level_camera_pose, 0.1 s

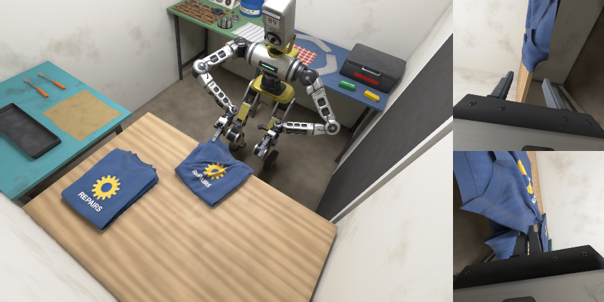R 15 1005 812, -45 25 -86, -11 -97 -22, 5. L 272 1040 783, -56 8 -83, 5 100 7, 60. Base. Camera 1841, 7 80 60, 100 -8 0
R504751453455525414489403478005 L568760446444508417505600507060 B500500500

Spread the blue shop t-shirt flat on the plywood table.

R503749453457532416486405472006 L568760446444509417505600507060
